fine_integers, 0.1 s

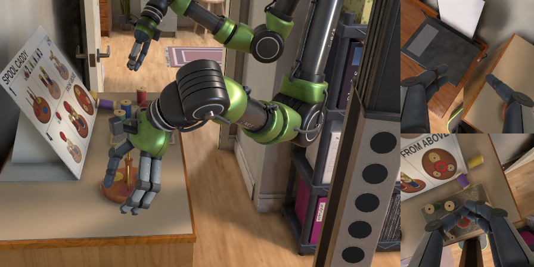R 588 -90 1141, 33 6 -94, -3 -100 -7, 0, tips 0 -5 145, 12 4 146, -12 3 146. L 416 565 1157, 36 35 -87, 70 -71 0, 67, tips 0 43 145, 12 -42 146, -12 -42 146. Base. Camera 198 1188 1629, 12 -87 -47, -99 -16 5
58848,-9034,114088,-30339,619,-5155,0,0,-522,14468,1151,429,14612,-1151,304,14645,41588,56546,115724,-26434,-10919,-7113,6736,0,4287,14535,1152,-4158,14649,-1151,-4158,14649,0,0,0

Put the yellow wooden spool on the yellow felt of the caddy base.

58845,-9087,114080,-30339,620,-5155,0,0,-330,14351,1152,328,14521,-1151,90,14569,40171,57322,115737,-26426,-10939,-7068,6754,0,4314,14536,1151,-4141,14626,-1151,-4141,14626,936,-595,9
